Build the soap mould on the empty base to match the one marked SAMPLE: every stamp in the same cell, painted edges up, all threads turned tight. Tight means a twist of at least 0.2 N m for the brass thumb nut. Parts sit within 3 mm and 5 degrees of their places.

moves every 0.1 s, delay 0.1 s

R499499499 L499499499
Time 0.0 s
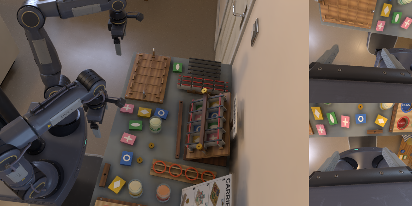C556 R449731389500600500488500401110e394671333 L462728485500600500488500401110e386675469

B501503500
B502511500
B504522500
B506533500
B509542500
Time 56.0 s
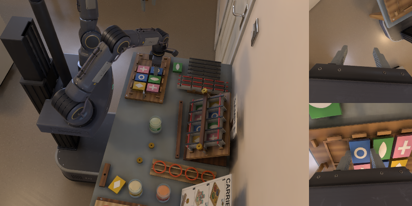C556 R503801509496600493483493402048e459701465 L492756584500600500427500431065e423675553

hold
hold
R499499500501500500510
R499499500501500500507
hold
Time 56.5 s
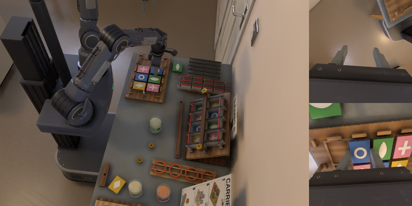C556 R503802509497600493483493402048e458701465 L492756584500600500427500431065e424675553

hold
R499498499
R499490498500499500500
R498479496500498500510
R496469486500495500500
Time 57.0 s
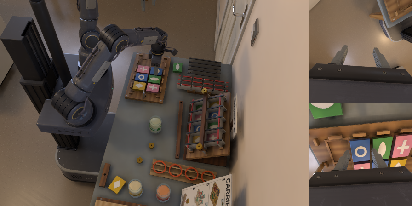C556 R503799509497600494484493402055e458700465 L492756584500600500427499431065e423675553

R492464474500491500500
R489469460501489499500
R486479451501489500500
R485487445500489500500
R484492444500489500500
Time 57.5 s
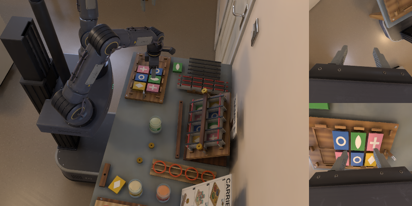C556 R498785491499600495500495400065e451687449 L492756584500600500427499431065e423675553

R484496443500490500500
R484498443500489500500
R484499442500489500500
R484499443501489500500
R484499444501489500500
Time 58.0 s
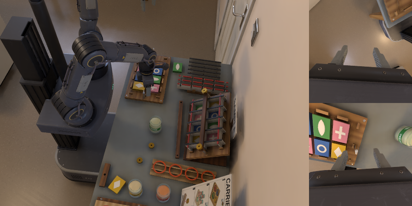C556 R489783462500600495520495402065e442677427 L492756584500600500427499431065e424675553

R483500443500489500500
R484500444500489500500
R484500443500489501500
R484499443500489501500
R483499443500489500500
